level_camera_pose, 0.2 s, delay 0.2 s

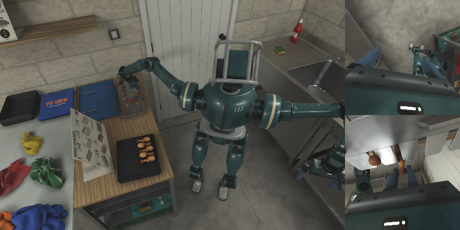R -321 1015 1232, 38 92 12, -32 0 95, 23. L 546 827 363, 0 100 0, -95 0 31, 110. Base. Camera 1998, -4 73 68, 100 6 0
R420754558538592512468500595023 L636707341500600500405500531110 B500500500

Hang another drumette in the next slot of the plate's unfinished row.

R411754555538592513468500595022
